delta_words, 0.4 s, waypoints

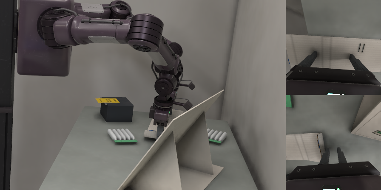R 121 582 1624, 2 99 14, -14 14 -98, 25. L 170 602 1959, 1 100 0, -17 0 -98, 109. Base. Camera 617, 3 26 97, 99 -10 0

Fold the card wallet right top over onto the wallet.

R right 3 up 1 away 19 tipaway 1 open 1 L left 3 down 14 near 2 tipaway 0 open 1 B500500500
